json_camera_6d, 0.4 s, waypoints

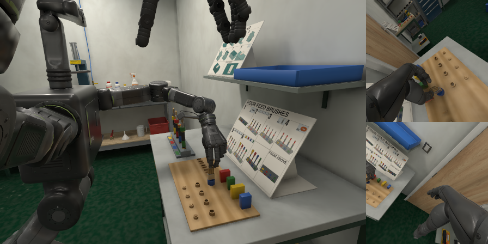R 6 -114 264, 7 96 28, 98 -12 18, 96, tips 15 -12 123, 21 106 124, 4 106 125, -13 107 122, -28 104 102. L 105 151 755, 6 96 27, -22 -26 94, 21, tips 15 -29 125, 24 -64 125, 7 -65 126, -10 -40 66, -22 -39 60. Base. Camera 462, -7 -96 -28
{"right": {"position": [0.006, -0.114, 0.264], "rotation": [-0.207, -0.260, 0.943, 0.976, -0.120, 0.181], "gripper": 0.096, "thumb": [0.015, -0.012, 0.123], "index": [0.021, 0.106, 0.124], "middle": [0.004, 0.106, 0.125], "ring": [-0.013, 0.107, 0.122], "little": [-0.028, 0.104, 0.102]}, "left": {"position": [0.105, 0.151, 0.755], "rotation": [-0.972, 0.119, -0.200, -0.225, -0.255, 0.940], "gripper": 0.021, "thumb": [0.015, -0.029, 0.125], "index": [0.024, -0.064, 0.125], "middle": [0.007, -0.065, 0.126], "ring": [-0.010, -0.040, 0.066], "little": [-0.022, -0.039, 0.060]}, "base": [0.000, 0.000, 0.000]}

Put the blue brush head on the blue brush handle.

{"right": {"position": [0.006, -0.114, 0.264], "rotation": [-0.207, -0.260, 0.943, 0.976, -0.121, 0.181], "gripper": 0.096, "thumb": [0.015, -0.012, 0.123], "index": [0.021, 0.106, 0.124], "middle": [0.004, 0.106, 0.125], "ring": [-0.013, 0.107, 0.122], "little": [-0.028, 0.104, 0.102]}, "left": {"position": [0.106, 0.177, 0.764], "rotation": [-0.974, 0.124, -0.190, -0.217, -0.261, 0.941], "gripper": 0.021, "thumb": [0.015, -0.028, 0.125], "index": [0.024, -0.064, 0.126], "middle": [0.007, -0.065, 0.126], "ring": [-0.010, -0.041, 0.066], "little": [-0.021, -0.039, 0.060]}, "base": [0.000, 0.000, 0.000]}
